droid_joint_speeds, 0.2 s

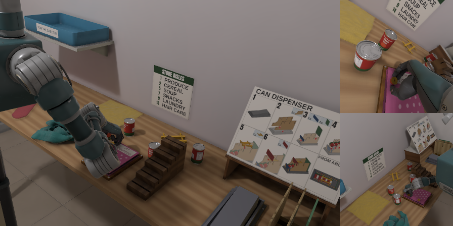R joints 23 21 -68 106 -8 -88 79, 420 17 44, 0 -1 -100, 98 -19 0, 26, tips 15 27 124, 24 68 125, 6 68 125, -10 41 61, -22 40 55. Torso joints 827. Base. Camera -227 -974 861, 63 62 -47, 73 -68 10

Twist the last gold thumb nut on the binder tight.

[0.44, 0.68, -0.36, 0.18, 0.88, 1.43, -1.34, 0.73, 0.000, -0.005, 0.003, 0.000, 0.000, 0.000, 0.000, 0.000, 0.000, 0.000, -0.001, 0.006, 0.000, 0.000, 0.000, -0.002, 0.000, 0.000, 0.00]
